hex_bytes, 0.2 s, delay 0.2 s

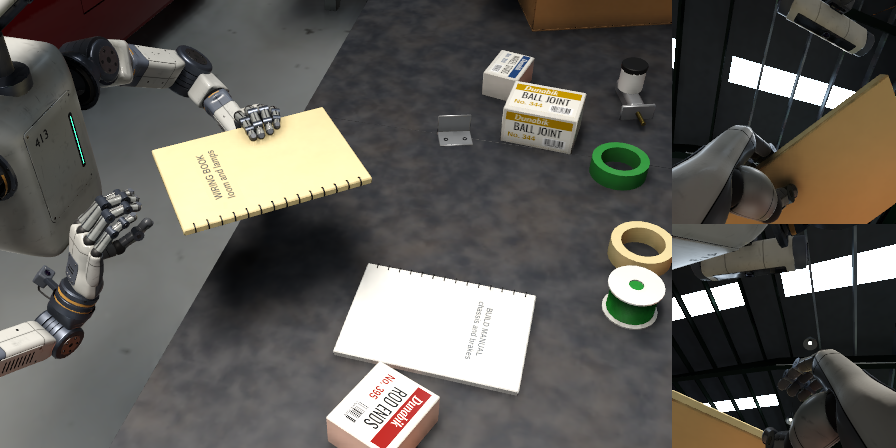R -319 804 936, 81 -24 54, -20 -97 -14, 46, tips 15 16 124, 21 77 125, 4 77 125, -12 78 122, -28 80 109. L -155 816 1115, 25 -30 -92, 22 94 -25, 6, tips 15 -38 123, 17 -59 125, 4 -58 125, -12 -59 120, -26 -60 109. Camera 1066, -2 67 74, 100 3 0

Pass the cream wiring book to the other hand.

800800800800800800858800800800800800800800800800800800800800800800806803803800800800FFF800800800800800800800800800800800800800800800
